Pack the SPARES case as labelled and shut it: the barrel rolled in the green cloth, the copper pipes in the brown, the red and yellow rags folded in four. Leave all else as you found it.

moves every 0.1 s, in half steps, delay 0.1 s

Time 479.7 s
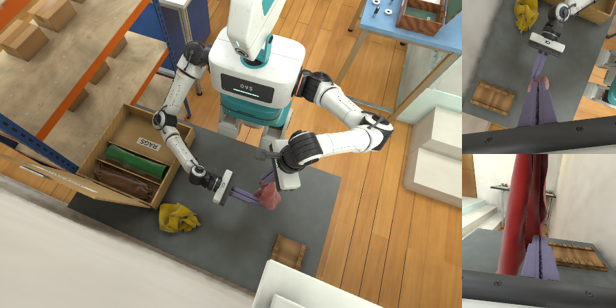C566 R522759310591517463462500408002e421753399 L519704315475597504487492599002e595675341

hold
hold
hold
hold
hold
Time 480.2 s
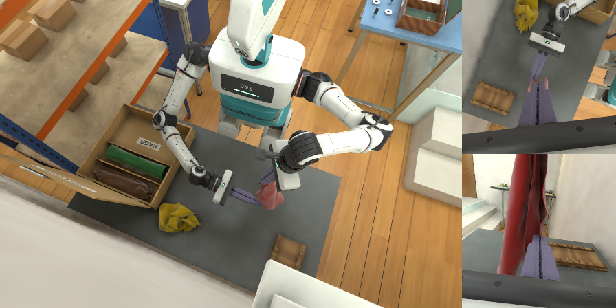C566 R522759310591517463462500408002e421753399 L519704315475597504487492599002e595675341

hold
hold
hold
hold
hold
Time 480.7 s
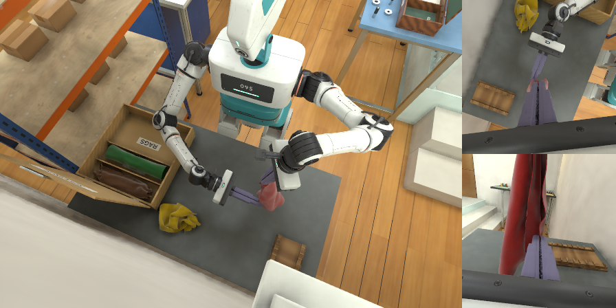C566 R522759310591517463462500408002e421753399 L519704315475597504487492599002e595675341

hold
hold
hold
hold
hold
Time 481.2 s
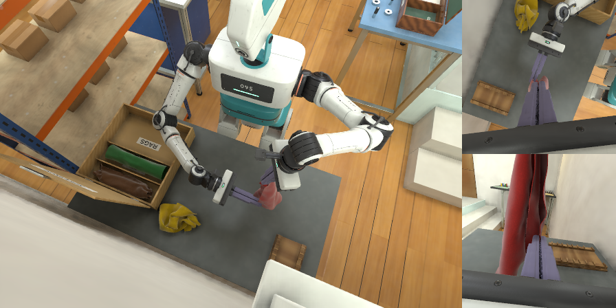C566 R522759310591517463462500408002e421753399 L519704315475597504487492599002e595675341

hold
hold
hold
hold
hold
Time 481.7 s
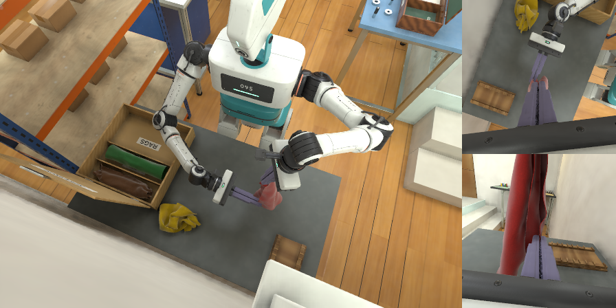C566 R522759310591517463462500408002e421753399 L519704315475597504487492599002e595675341

hold
hold
hold
hold
hold
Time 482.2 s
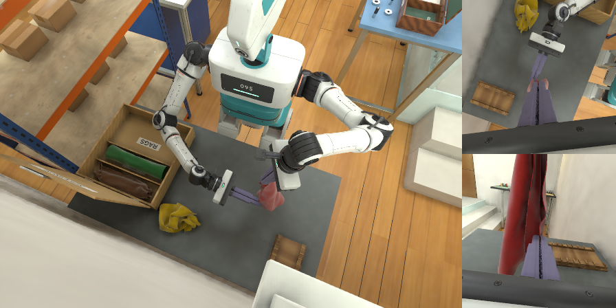C566 R522759310591517463462500408002e421753399 L519704315475597504487492599002e595675341

hold
R471502511503502510500 L499508498498502501500
R440504523506504518500 L496514498498506504500
R434502525507502520500 L496514498498508504500
R443502520507502520500 L498512497498508504500
R448500517507502520500 L497514495496508505500
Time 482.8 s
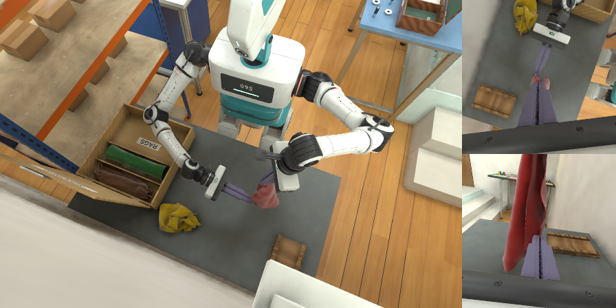C566 R512759314588528461460499408002e411747402 L519706314474596504491494599002e596676340

R449496519508502521500 L497514495496510505500
R449492519508502521500 L498514497496510505500
R451490517507502520500 L498514497498508504500
R453490516507502520500 L497512495498508504500
R454488515507502520500 L495512496496508505500
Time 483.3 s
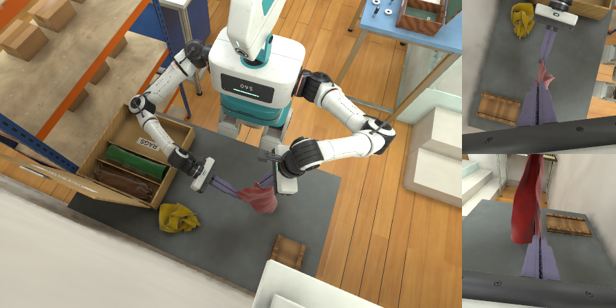C566 R498758319580547462458497409002e400734405 L518710313470595503500496600002e599680340

R454484515507502520500 L498514497495508503500
R457482516508502521500 L498514497495508503500
R459480515508502521500 L495514496496508505500e510504503
R458480513505504521500e486452505 L498514497496510505500
R460478513505502521500 L498512497496510505500
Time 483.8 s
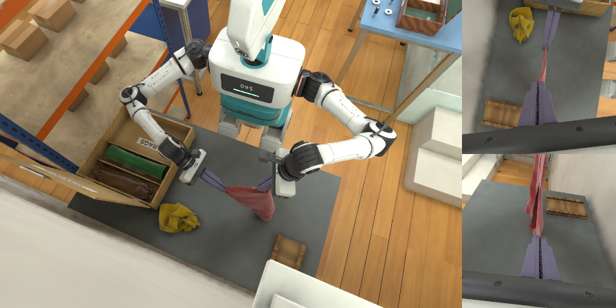C566 R486754323568563464456495410002e395723407 L517714312466594502508500600002e601682340

R465474513505502521500 L497514495495508503500
R465472510507502520500 L497514495495508503500
R468470510507502520500 L498514497496508505500
R471468511505502521500 L498514497496508505500
R471468508506502523500 L497514495495508503500
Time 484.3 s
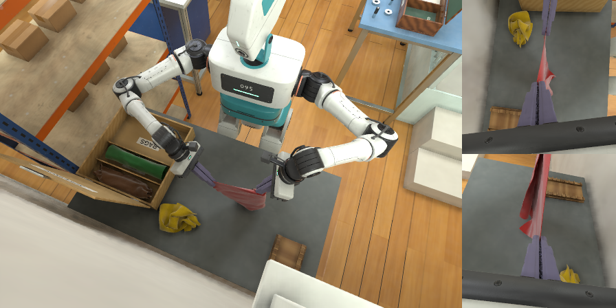C566 R476746326554577466456492411002e394711407 L516717311462593502516505599002e604685340

R475466506506502523500 L497512495495508503500
R477464506506502523500 L498512497495508503500
R480464507505502521500 L499514496495508503500
R482462506505502521500 L499512496495508503500
R484462502505502521500 L497512495495508503500
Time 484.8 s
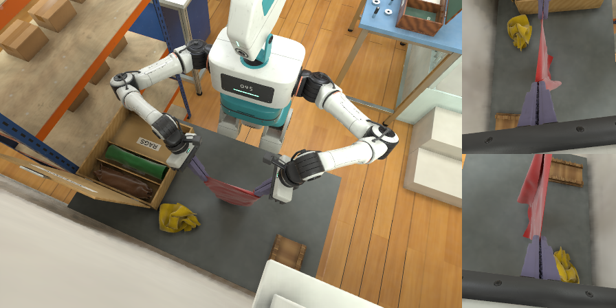C566 R469737329537588470456487411002e397700403 L515721310459591501523510597002e606688340

R490460503506502523500 L498514494495508503500
R491460501506500523500 L499514496495508503500
R493462500504500519500 L499514496495506503500
R496476501501502512500
hold
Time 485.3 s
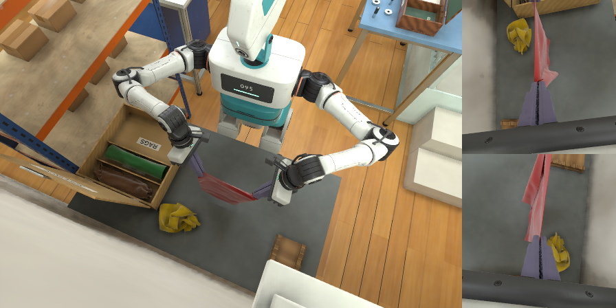C566 R466726329519595474458484411002e405688397 L514725309455589500530515594002e608691340

R497500500501500502500 L502500499499500498500
hold
hold
hold
hold
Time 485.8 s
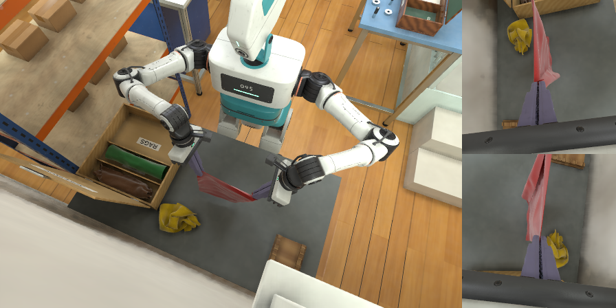C566 R466725329516595475458483411002e406687397 L514725309454589500530516594002e608692340

hold
hold
hold
hold
hold
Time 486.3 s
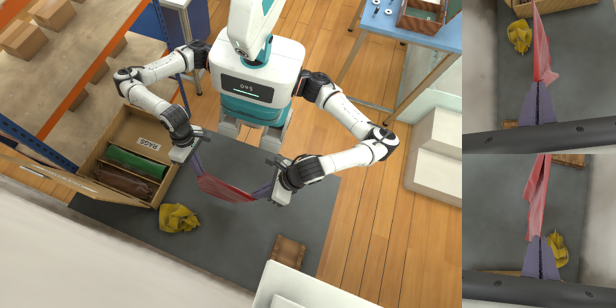C566 R466725329516595475458483411002e406687397 L514725309454589500530516594002e608692340

hold
hold
hold
R499500498 L502500499493512497500
R498502497498500501500 L499500498487524495500
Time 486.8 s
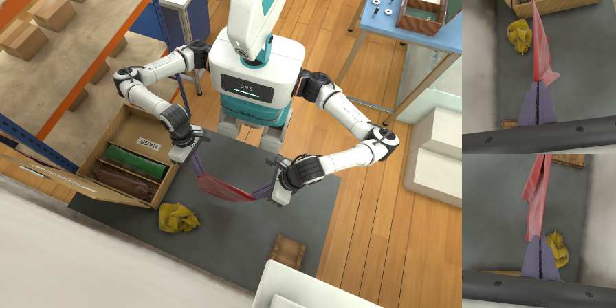C566 R466725329516595475458483411002e406687397 L514725309454589500531516594002e608692340

R498502494 L498502497485528493500
R499500496498500501500 L498500497485528493500
R499500496498500504500 L498500497485528493500
L496500498485528493500
R499500496 L496500498485530493500
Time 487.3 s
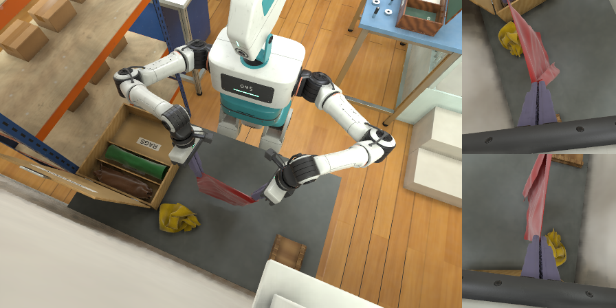C566 R466725328514595474459481411002e407686396 L513725308459591499556526579002e605691339

R499500496498500501500 L497500500485532493500
R499500496 L500500500485534493500
R499500496500500503500 L501500502487534495500
R499500496500502503500 L498500501488534494500
L498500501487534492500
